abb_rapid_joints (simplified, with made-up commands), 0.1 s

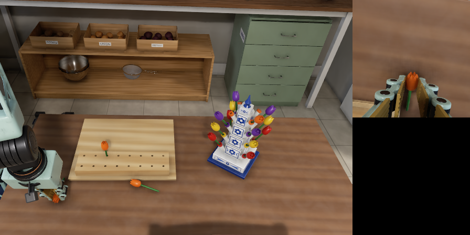R joints 49 57 114 28 25 -165, 485 -423 32, 1 29 -96, -100 3 0, 23. Torso joints 268. Base. Camera 792 -1002 870, 8 74 -66, 100 -6 5
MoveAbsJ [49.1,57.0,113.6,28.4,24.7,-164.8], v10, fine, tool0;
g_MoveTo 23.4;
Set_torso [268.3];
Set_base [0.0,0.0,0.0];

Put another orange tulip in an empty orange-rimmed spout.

MoveAbsJ [48.6,53.9,114.1,26.1,27.0,-161.8], v200, fine, tool0;
g_MoveTo 17.6;
Set_base [0.1,0.0,0.0];
